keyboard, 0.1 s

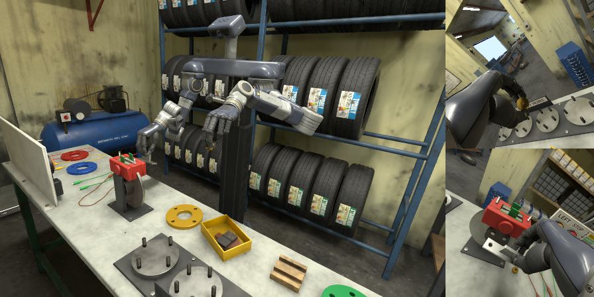R -311 378 928, -10 96 -28, -66 -27 -70, 3, tips 15 36 124, 24 54 125, 5 54 125, -10 41 58, -22 41 52. L -23 226 651, -18 90 -41, 37 45 81, 19, tips 15 -30 124, 23 -64 125, 6 -63 125, -10 -43 56, -22 -42 51. Base. Camera 1379, 2 34 94, 100 -5 0

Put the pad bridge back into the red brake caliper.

R> a2 r19 s14 i1 x3 L> x15
